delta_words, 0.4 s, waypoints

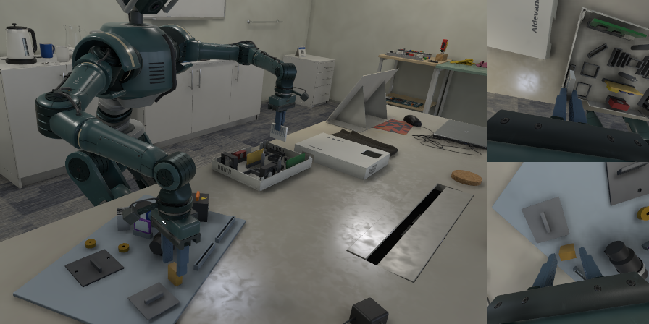R -103 521 663, 0 100 0, -66 0 75, 43. L 170 459 1426, 0 100 0, -65 0 -76, 7. Base. Camera 578, 3 40 92, 100 -7 0

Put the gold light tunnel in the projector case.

R down 16 tipaway 0 L right 0 ccw 1 close 2 B500500500
